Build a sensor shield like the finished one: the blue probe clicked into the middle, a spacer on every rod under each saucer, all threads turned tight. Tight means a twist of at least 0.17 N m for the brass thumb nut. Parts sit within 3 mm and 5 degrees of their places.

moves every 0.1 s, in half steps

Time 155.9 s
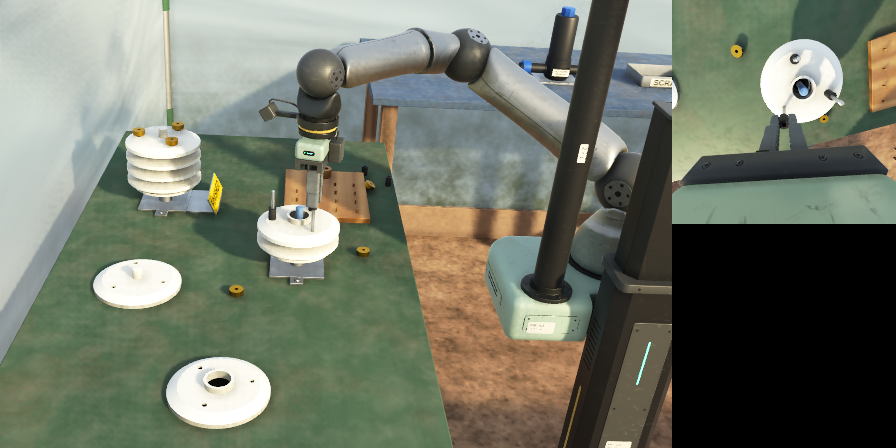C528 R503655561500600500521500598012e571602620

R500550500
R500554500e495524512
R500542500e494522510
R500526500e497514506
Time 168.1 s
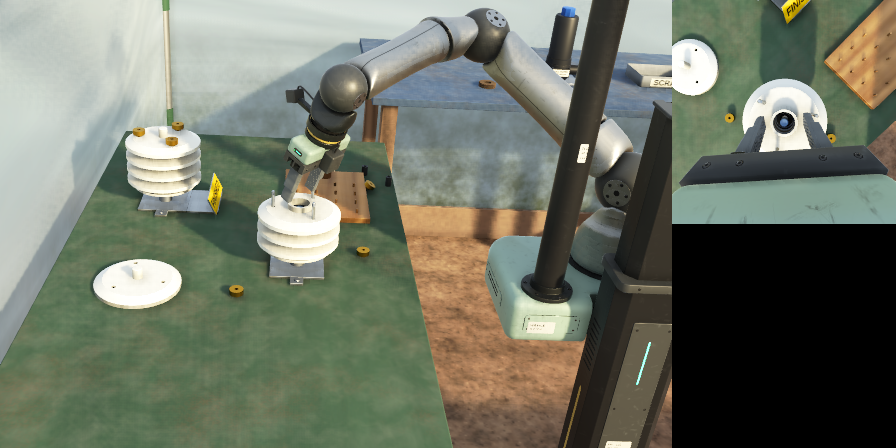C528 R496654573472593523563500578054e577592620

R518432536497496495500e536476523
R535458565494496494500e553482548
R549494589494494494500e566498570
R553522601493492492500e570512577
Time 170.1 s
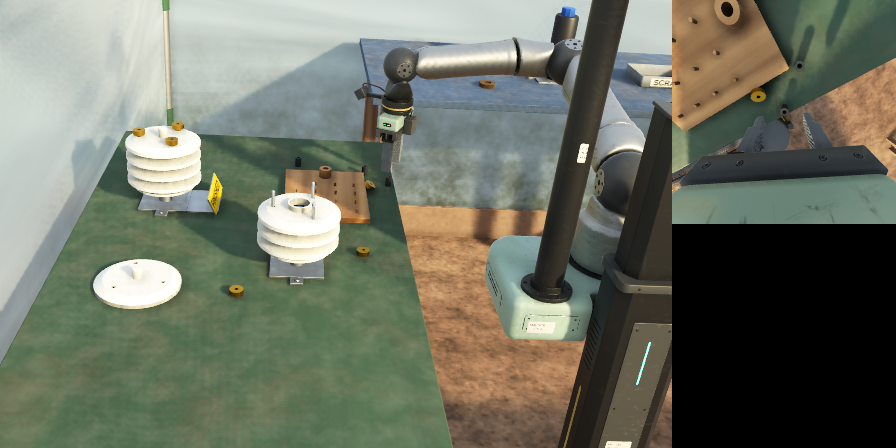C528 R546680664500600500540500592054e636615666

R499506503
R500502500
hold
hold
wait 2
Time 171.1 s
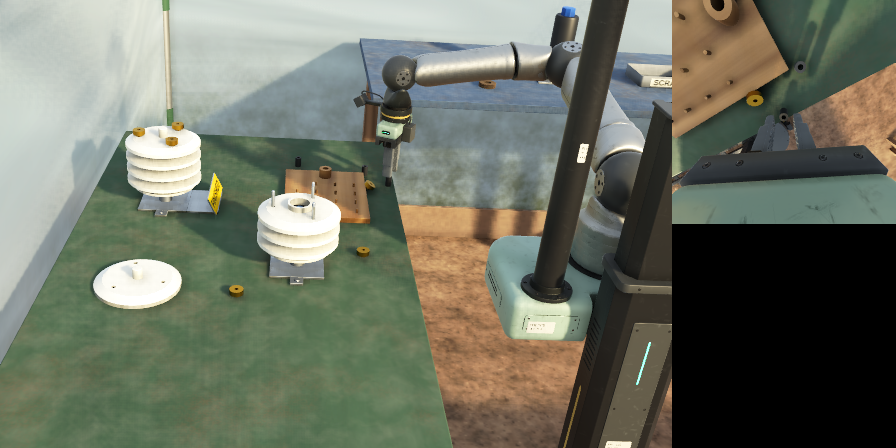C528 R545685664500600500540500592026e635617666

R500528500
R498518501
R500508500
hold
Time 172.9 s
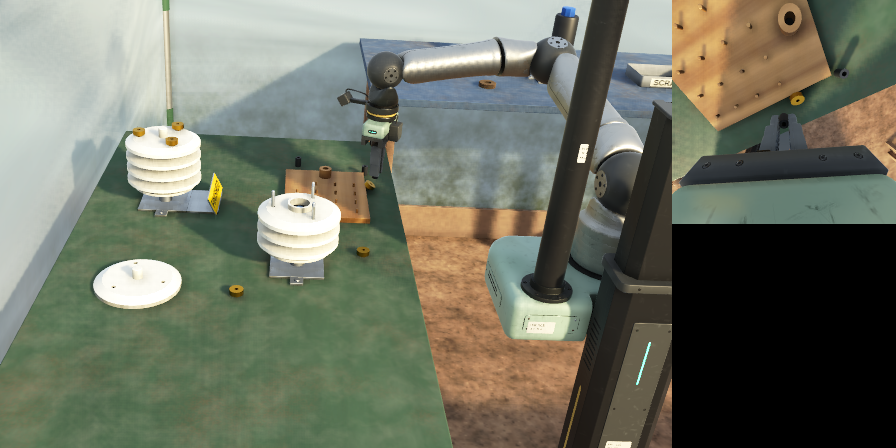C528 R536679650500600500535500594012e625614664

R439462406500488500500e425480474
R439462406498488501500e425482469
R439462406498490501500e423482463
R439462406500488500500e420484458
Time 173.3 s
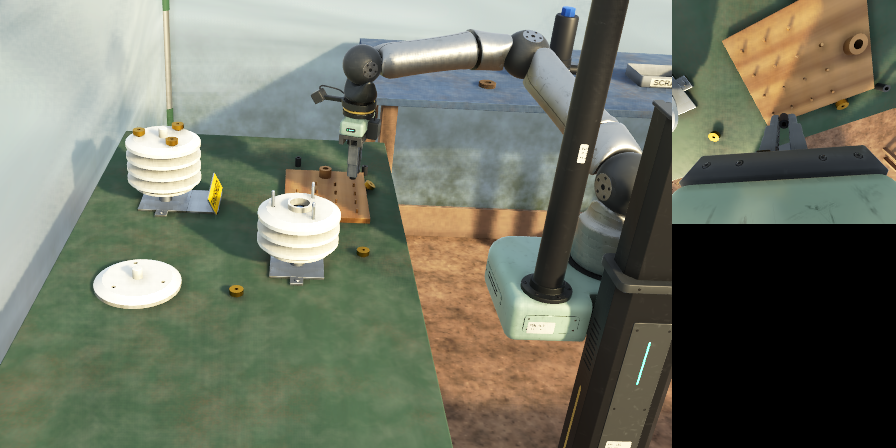C528 R523670629500600500527500596012e609610657

R438462404500488500500e420486454
R437462407500488500500e422486448
R440462408500488500500e424488444
R439462406500488500500e426490439
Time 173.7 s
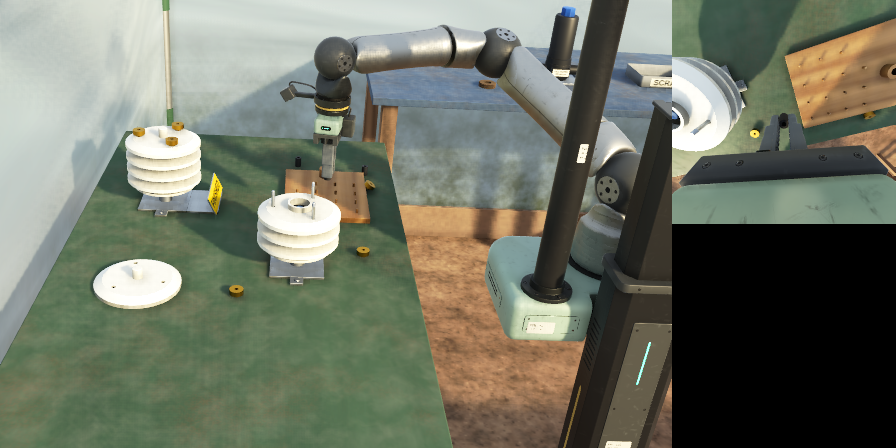C528 R508661606500600500517500599012e591607646

R439462406500488500500e426492432
R439462406500490500500e429492425
R439462406499490503500e431494420
R440462408499490503500e438496416
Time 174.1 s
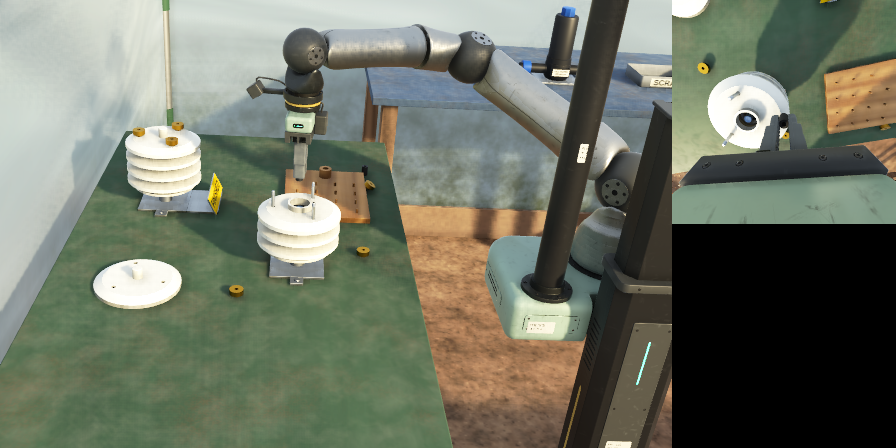C528 R494652585500600500509500600012e575605629

R445468416500492500500e443500413
R453476430500494500500e452502421
R468496452501496502500e468506449
R482512473
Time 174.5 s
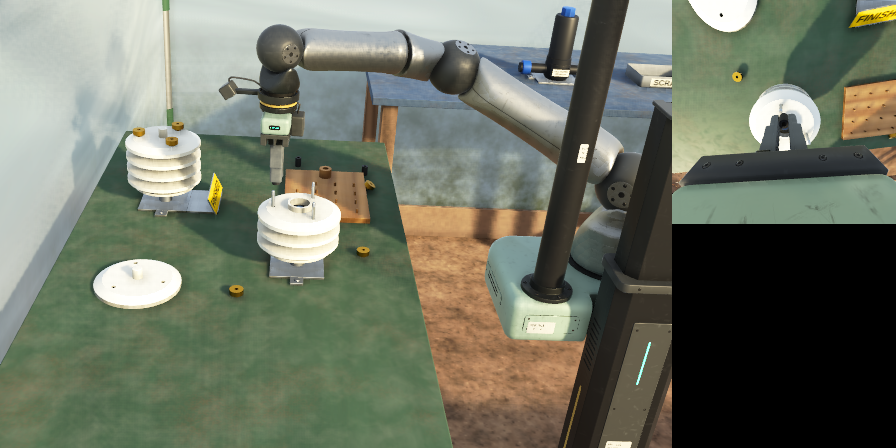C528 R485649571500600500505500600012e565606613

R492512491
hold
hold
R500502500
R500504500
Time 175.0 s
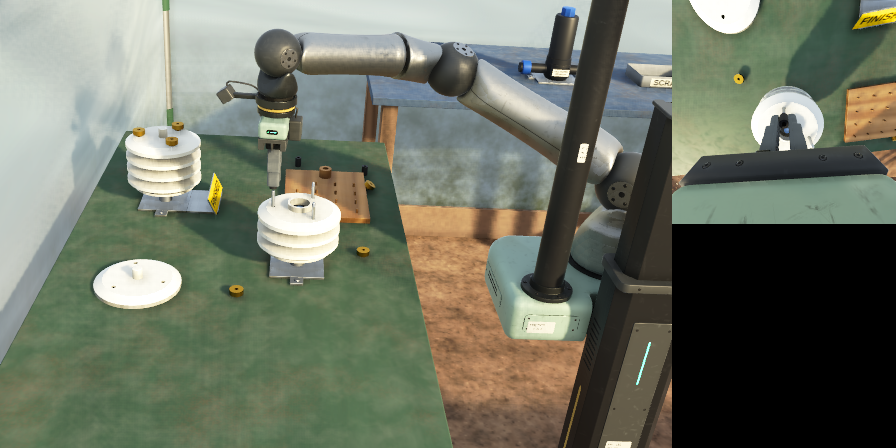C528 R485650571500600500505500600012e564606612

R500508500
R500510500
R500512500
R500512500
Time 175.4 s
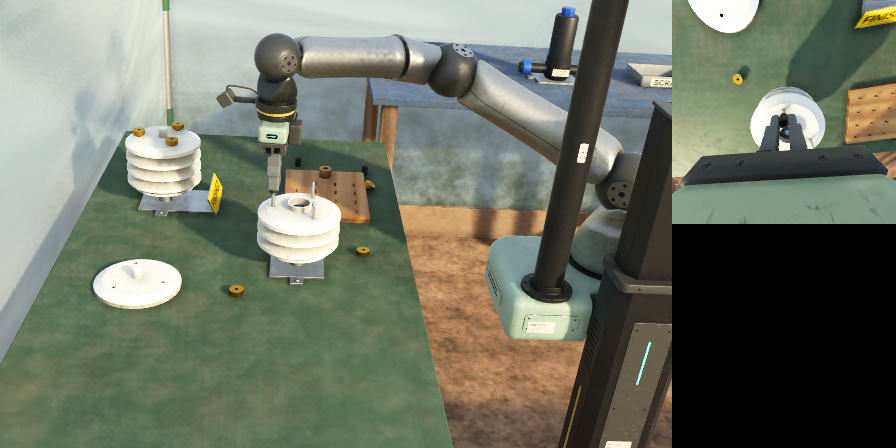C528 R485652571500600500505500600012e564607612

R500512500
R500512500
R500510500
R500510500
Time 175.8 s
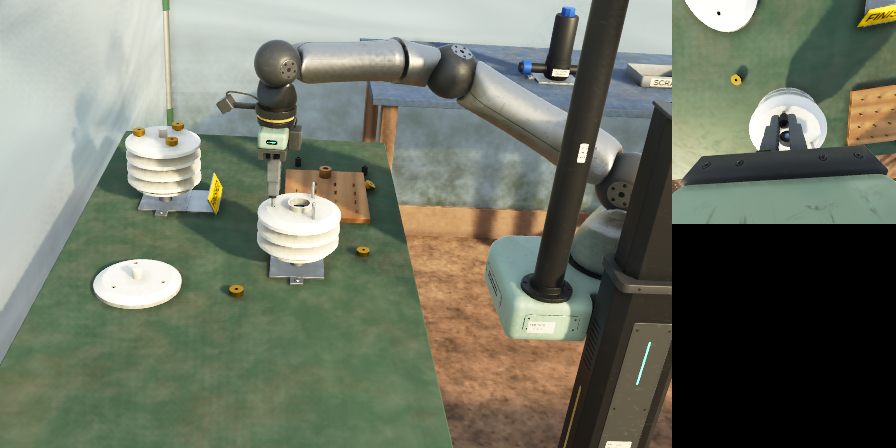C528 R485655571500600500505500600012e564608613

R500512500
R501512502
R500510500
R500510500
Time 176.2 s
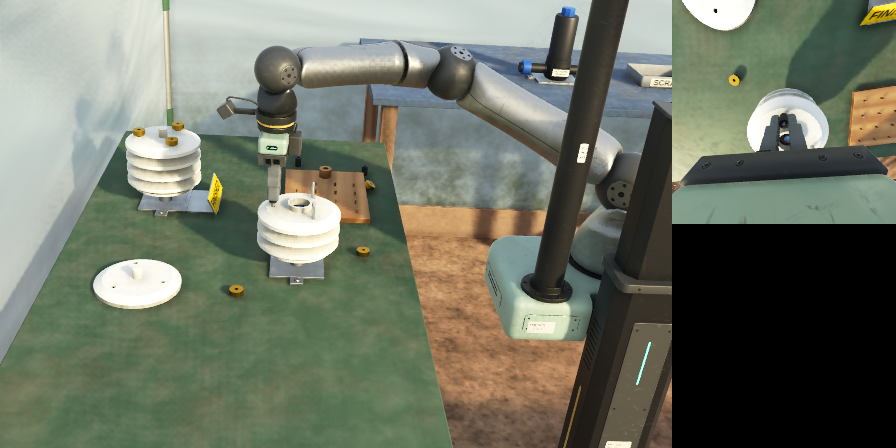C528 R485657571500600500505500600012e564609614

R500512500
R500512500
R500508500
hold
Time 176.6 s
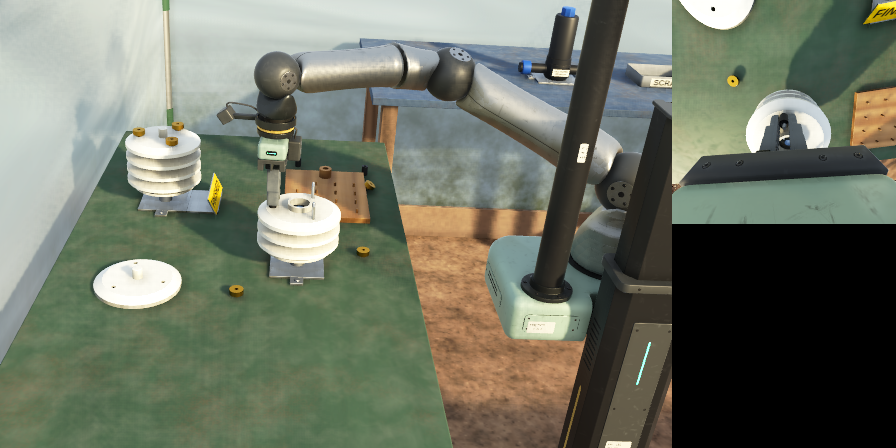C528 R485659571500600500505500600012e564609614

hold
R500502500500498500514
hold
hold
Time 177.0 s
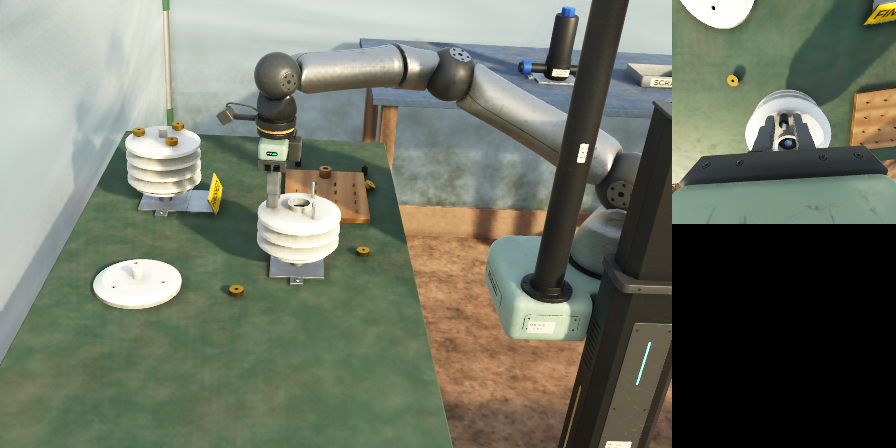C528 R485660571500600500504500600026e564610614

hold
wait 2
R500478500e500498496
R502456503e503488494
R510442522500494500500e513476506
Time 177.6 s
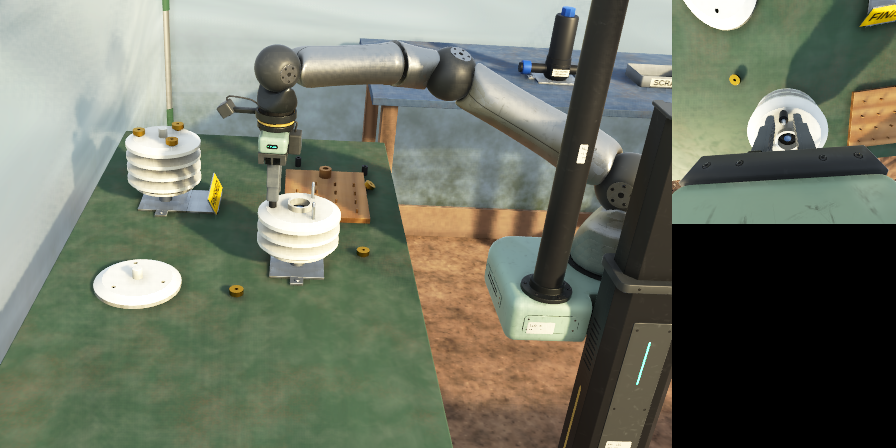C528 R485657571500600500504500600026e564608614

R521444548500486500500e525474527
R532470576500478500500e539484556
R543500595500474500500e549496578
R546520605499470498500e556508585
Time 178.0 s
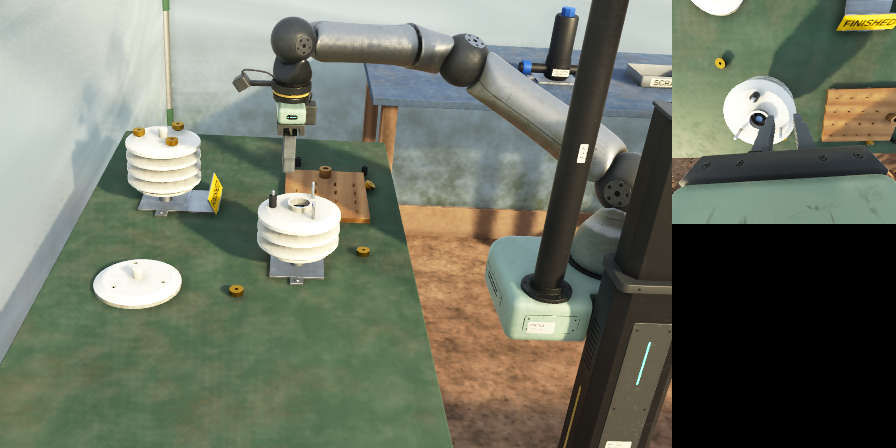C528 R491648586499600500489500599026e572605625

R545530603499468498500e556518581
R544534601500466500500e559518574
R547534602500464500500e561520571
R546532600502464499500e559524563
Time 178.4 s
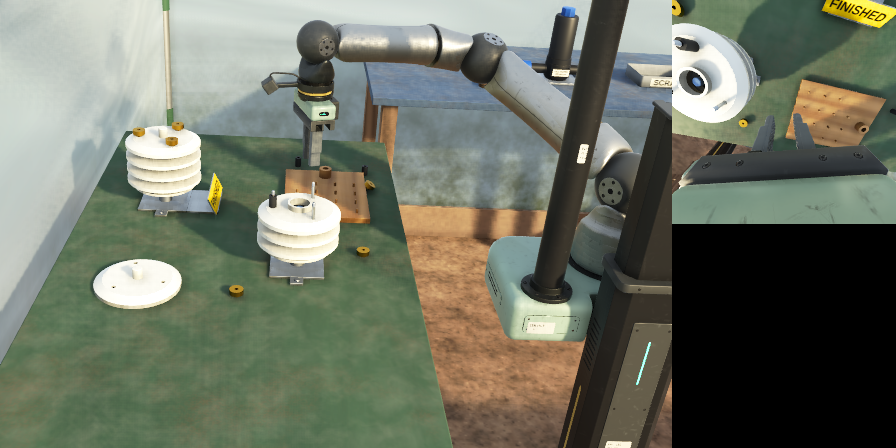C528 R502655609500600500463500593026e585609642

R544534601502464499500e559526558
R544536601500462500500e559528554
R545534603500462500500e560526548
R546532600500464500500e559524542
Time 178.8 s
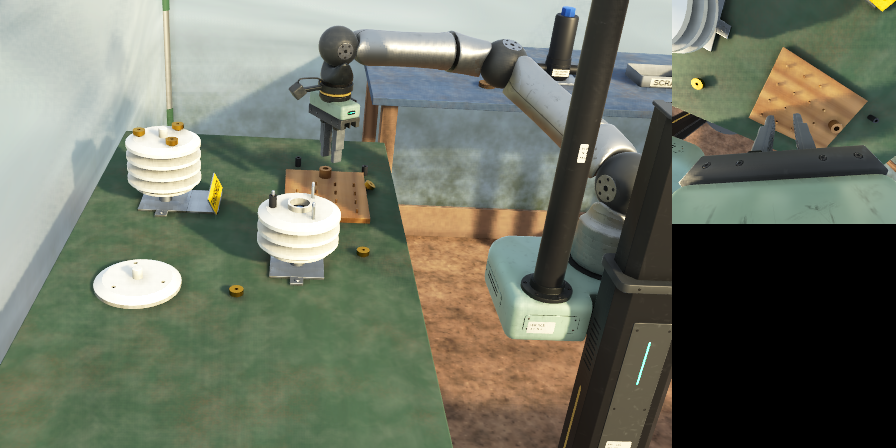C528 R512663631500600500439500579026e599615654

R546532600500464500500e560528540
R545534603502464499500e557530534
R544534601502466499500e554528529
R546534600500468500500e552526526
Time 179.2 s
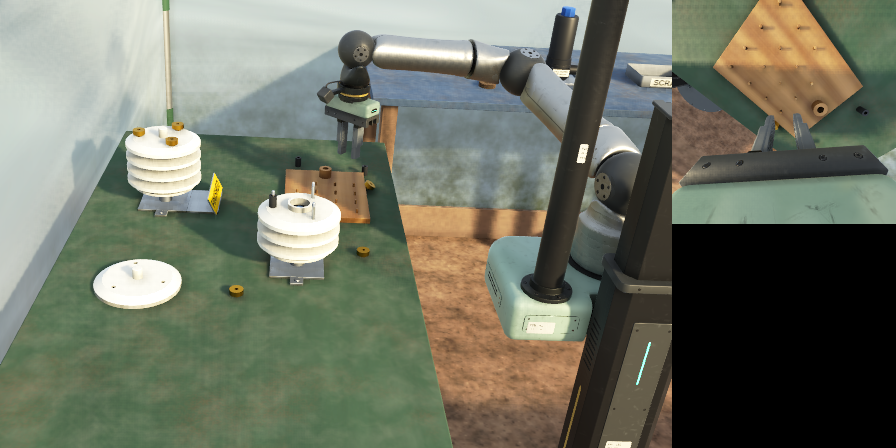C528 R522670654500600500420500560026e612621662

R545534599500470500500e545526522
R540530590502474499500e539522516
R534528575502480499500e530520513
R522528550500486500500
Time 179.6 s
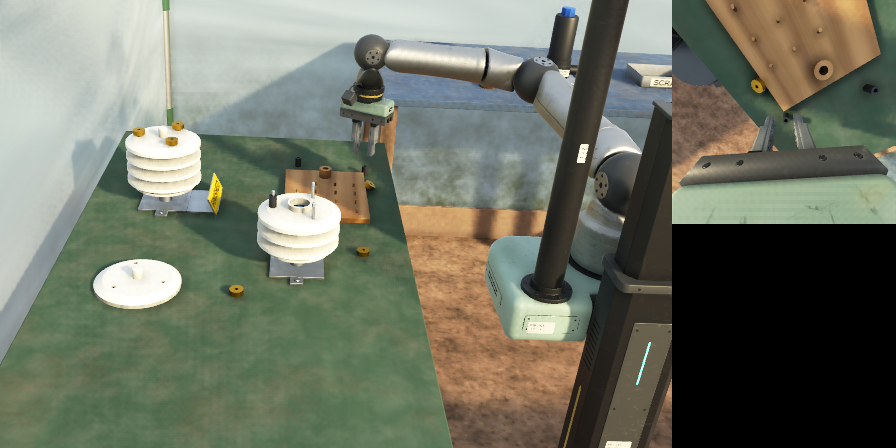C528 R531677673500600500410500543026e621626666

R511526526500492500500
R503516510
R502506503
hold
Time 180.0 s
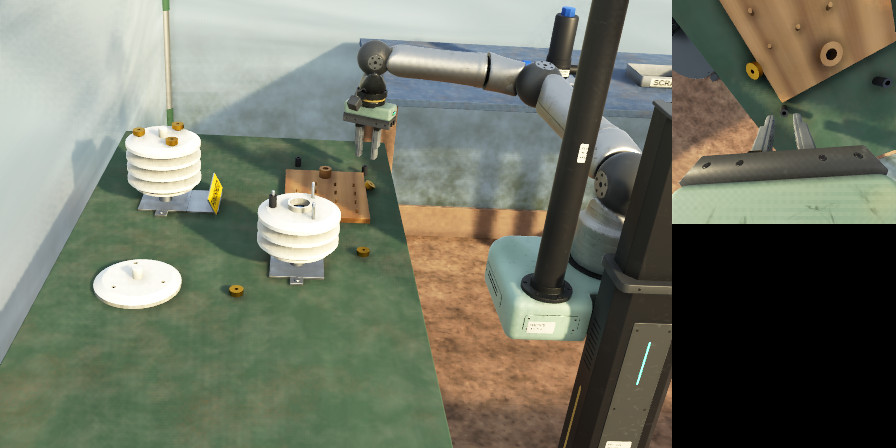C528 R532681677500600500408500540026e622628667

hold
hold
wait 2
R499512498
R497524499
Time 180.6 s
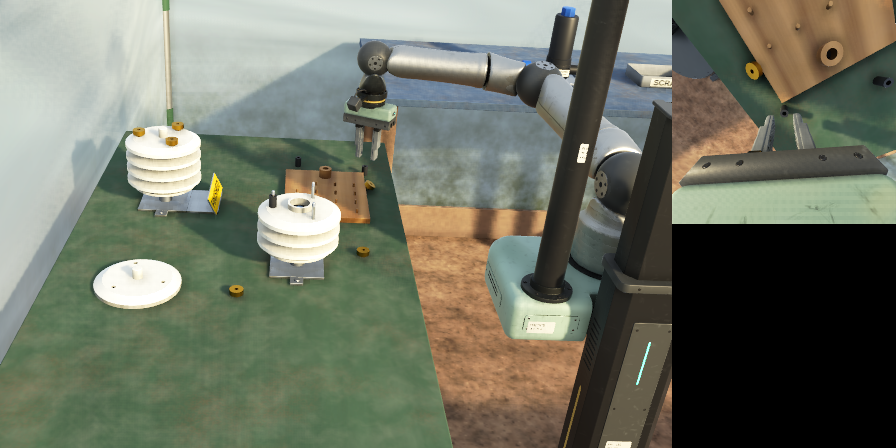C528 R532682677500600500408500540026e622629667

R497532499
R500532500
R500528500
R500520500e501514502
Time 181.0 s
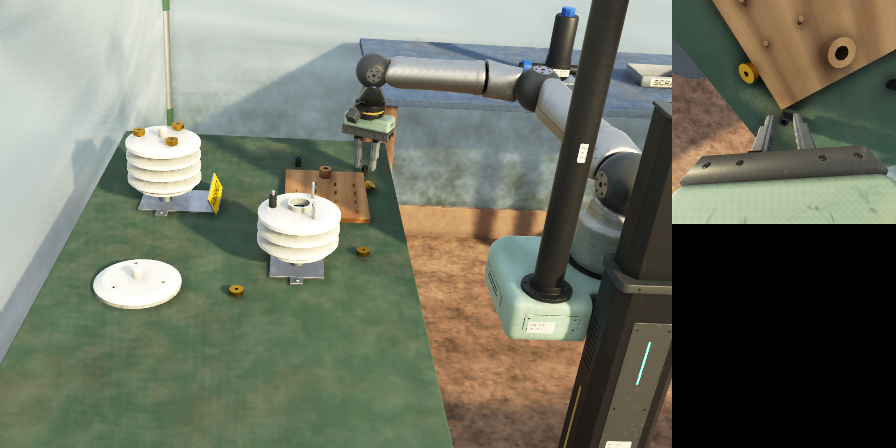C528 R532688677500600500408500540026e622631667

Re501514502
hold
hold
hold
R500500500500500500474
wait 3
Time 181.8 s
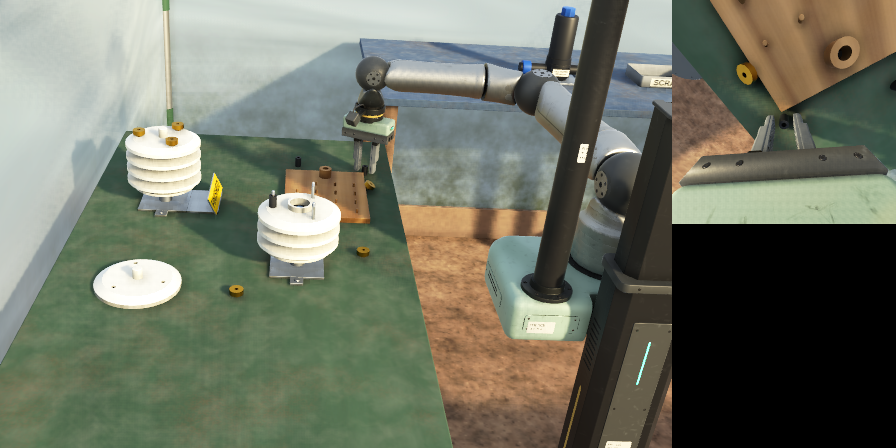C528 R532690677500600500408500540026e622633667

hold
hold
hold
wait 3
R498482492500502500500
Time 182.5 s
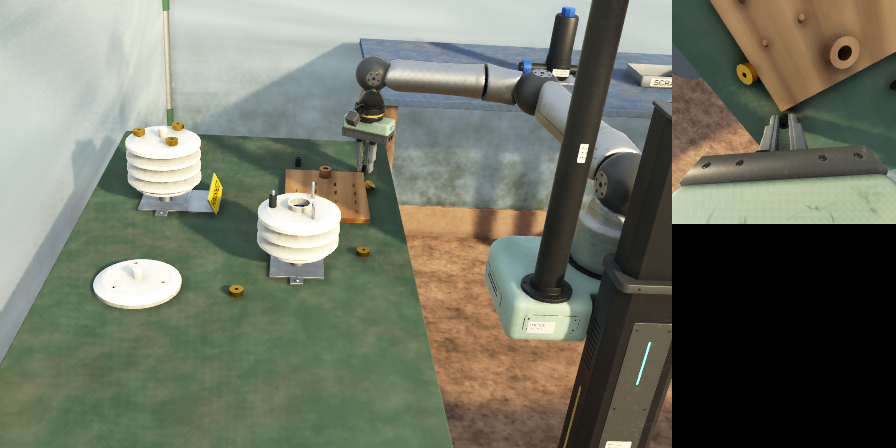C528 R532689677500600500408500540013e622633667

R492462479500504500500
R483454450500510500500
R476456422500518500500e478472490
R469456402500524500500e469472486
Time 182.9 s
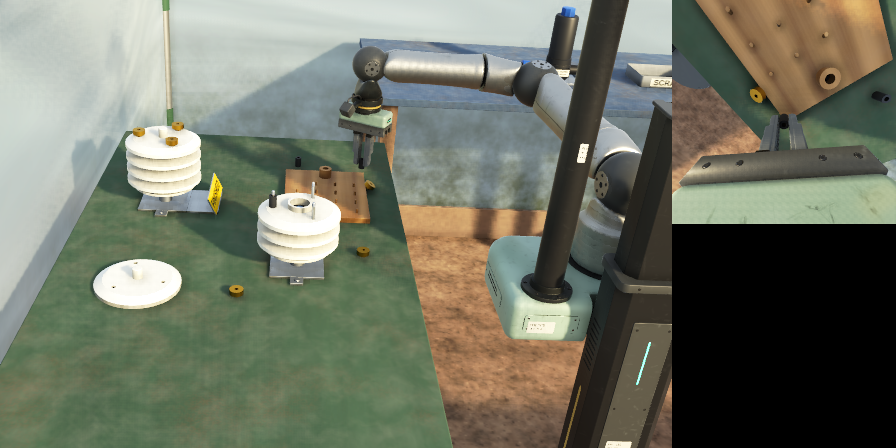C528 R529681666500600500412500547013e619627666

R467456394500526500500e460470482
R466456393500528500500e456472479
R466458393497530499500e451470475
R466458393497530499500e448466470
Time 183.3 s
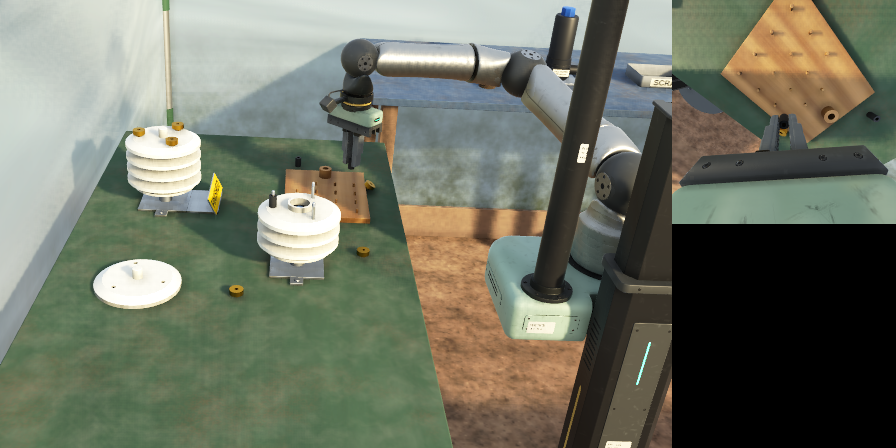C528 R522672646500600501422500563013e609620661

R465456391500530500500e445466465
R468456392500532500500e445464460
R466458393500532500500e445464456
R466458393498530501500e443468452
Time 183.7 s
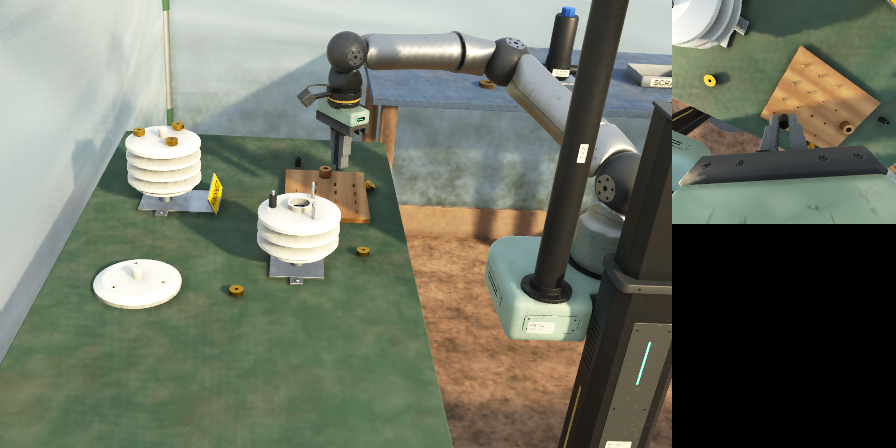C528 R514661619500600501441500581013e597612652

R466456393498530501500e442470448
R466456393500528500500e443468441
R467458394500526500500e442470436
R470464404500522500500e449476439
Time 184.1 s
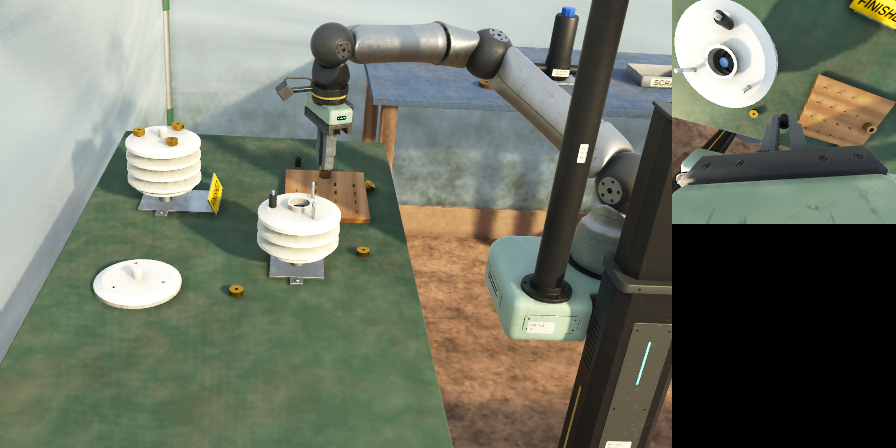C528 R506652595500600500460500592013e584605639

R474472418500518500500e459482445
R482492441498512501500e472492463
R490510467498506501500e484504484
R496512489
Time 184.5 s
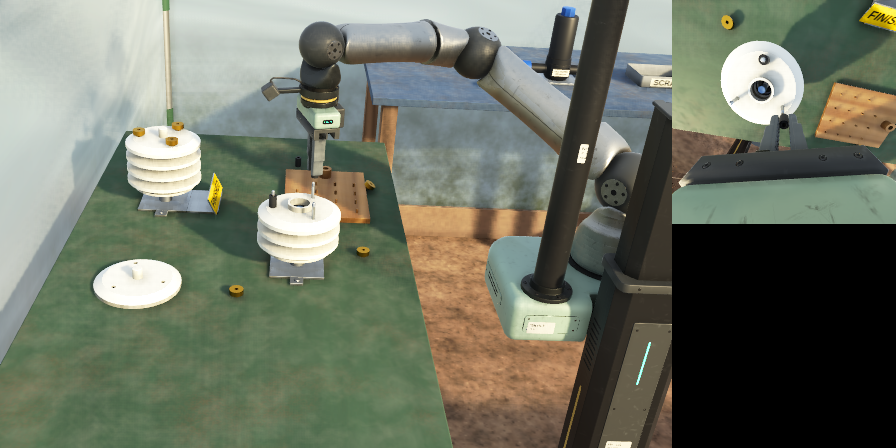C528 R502649582500600500469500595013e577603631

R498506497500502500500
hold
hold
hold
R501504502
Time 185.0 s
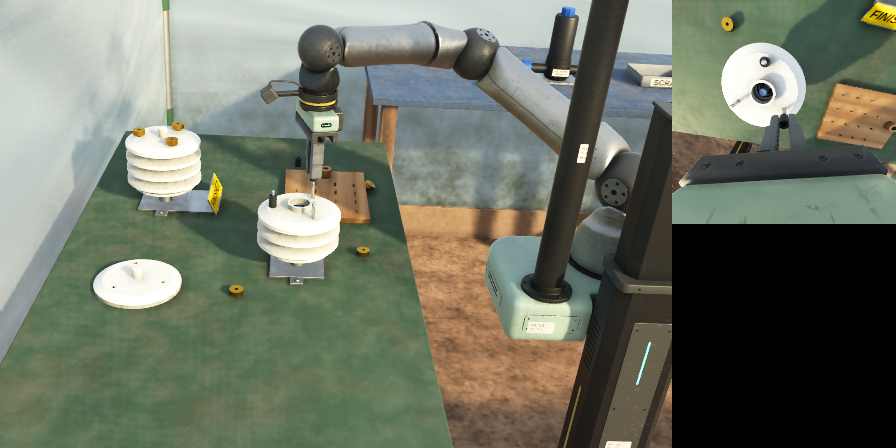C528 R502650581500600500470500595013e577604631

R501508502
R500510500
R500510500
R500512500
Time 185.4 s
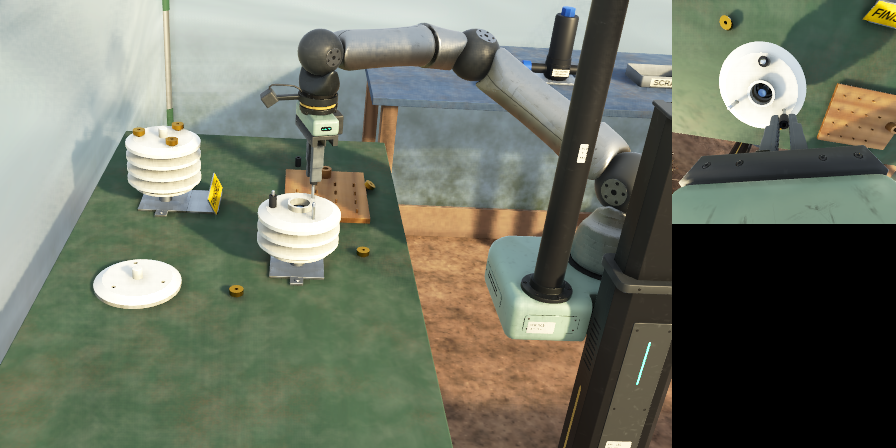C528 R502652581500600500470500595013e577604631

R500512500
R500510500
R500510500
R500512500
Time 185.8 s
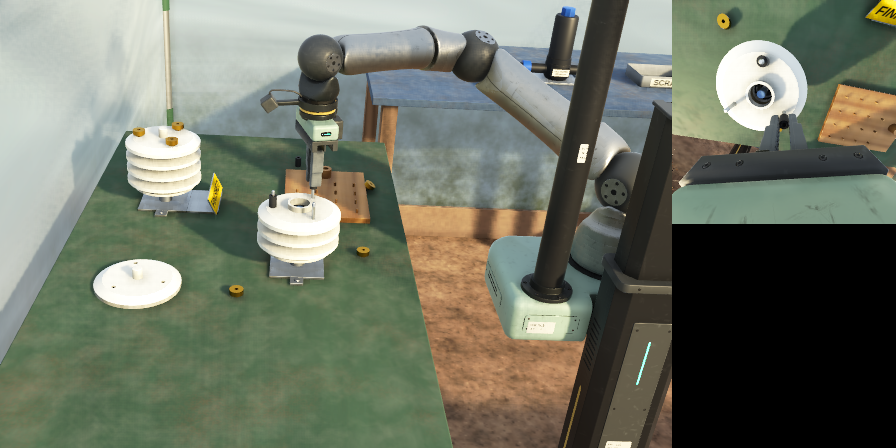C528 R502655582500600500470500595013e577605631

R500512500
R500512500
R500510500
R500510500
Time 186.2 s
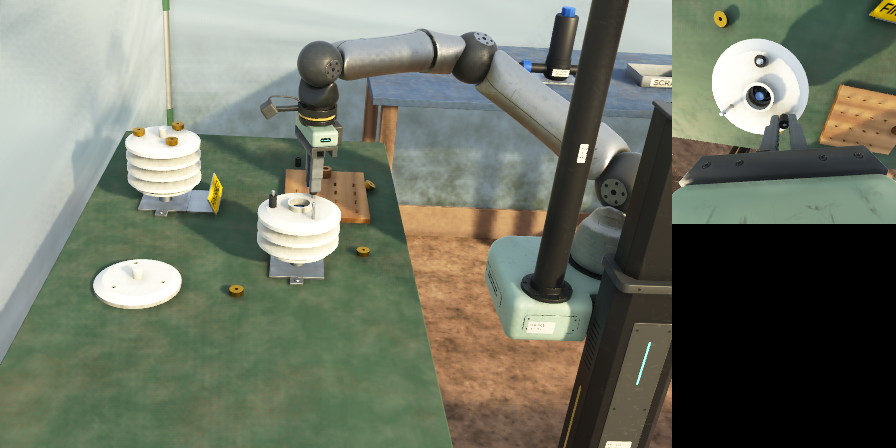C528 R502657582500600500470500595013e577606632

R500512500e498512504
R500512500
hold
R500502500
